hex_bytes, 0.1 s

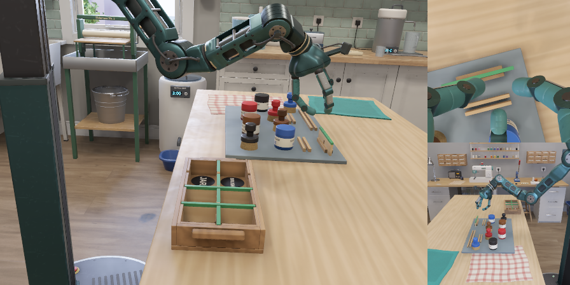R 281 242 921, 39 91 -10, -68 22 -70, 33, tips 0 -25 153, 22 13 153, -21 12 152. Base. Camera 1251, 2 35 93, 100 -4 0

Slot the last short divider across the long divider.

7D875383E7C675776BC55800800800800800800800800800800800800
